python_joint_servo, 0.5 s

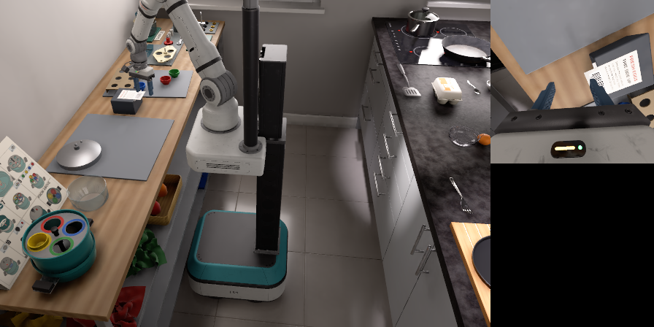R joints 33 30 116 4 35 -105, 456 -243 125, 0 4 -100, 93 -36 -1, 65. Torso joints 598. Base. Camera -191 1341 1106, 9 -75 -66, -99 -11 -1
arm.servo_j([0.569, 0.525, 2.031, 0.069, 0.606, -1.825])
arm.gripper.move(0.065)
torso.move(0.598)
base.move(0.000, 0.000, 0.000)

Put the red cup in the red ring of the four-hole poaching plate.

arm.servo_j([0.799, 0.720, 1.725, 0.010, 0.708, -2.066])
